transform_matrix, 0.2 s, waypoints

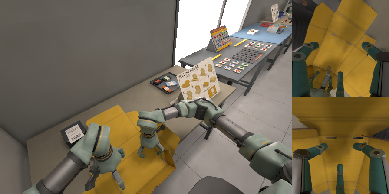R 479 -59 55, 0 0 -100, -87 50 0, 75, tips 0 -46 146, 40 23 147, -40 23 146. L 465 139 145, 1 0 -100, 50 87 0, 120, tips 0 68 147, 59 -34 146, -59 -34 147. Base. Camera 194 145 703, 63 -45 -64, -62 -78 -6
right matrix: -0.500 -0.866 0.003 0.479 -0.866 0.500 0.000 -0.059 -0.001 -0.003 -1.000 0.055; gripper: 0.075; thumb: 0.000 -0.046 0.146; index: 0.040 0.023 0.147; middle: -0.040 0.023 0.146
left matrix: -0.865 0.502 0.006 0.465 0.502 0.865 0.000 0.139 -0.005 0.003 -1.000 0.145; gripper: 0.120; thumb: 0.000 0.068 0.147; index: 0.059 -0.034 0.146; middle: -0.059 -0.034 0.147
base: 0.000 0.000 0.000

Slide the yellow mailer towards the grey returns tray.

right matrix: -0.500 -0.866 0.005 0.478 -0.866 0.500 0.001 -0.061 -0.004 -0.003 -1.000 0.018; gripper: 0.076; thumb: 0.000 -0.045 0.146; index: 0.040 0.023 0.146
left matrix: -0.865 0.501 0.003 0.465 0.501 0.865 0.002 0.140 -0.001 0.004 -1.000 0.149; gripper: 0.121; index: 0.059 -0.035 0.146
